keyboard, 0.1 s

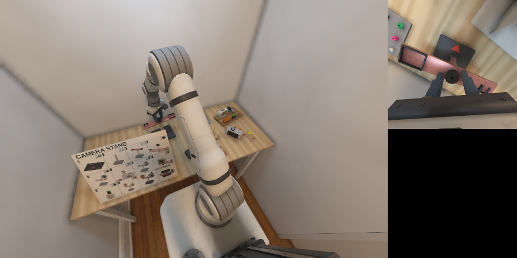R -226 600 587, -1 100 0, -50 0 -87, 39. Base. Camera 774, 0 77 64, 100 0 0

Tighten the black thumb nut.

> q12
